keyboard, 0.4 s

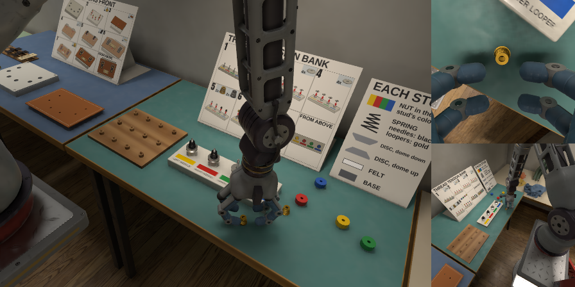R 99 533 419, -1 100 0, 100 1 4, 30, tips 18 -23 131, 18 23 131, -18 22 131, -18 -23 131. Base. Camera 575, 4 62 79, 100 -6 0

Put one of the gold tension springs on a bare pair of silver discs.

> f25 w1 x1
